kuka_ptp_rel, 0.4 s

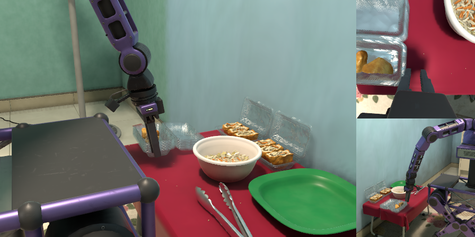R joints -51 96 -23 76 -96 -14 156, 446 249 40, 17 -1 -98, -8 -100 0, 19. Torso joints 6. Camera 161 -570 434, 37 87 -33, 92 -39 -1

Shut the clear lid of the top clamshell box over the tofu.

PTP_REL {A1 0.76, A2 -2.84, A3 -0.66, A4 2.59, A5 -0.16, A6 -0.93, A7 -1.52}
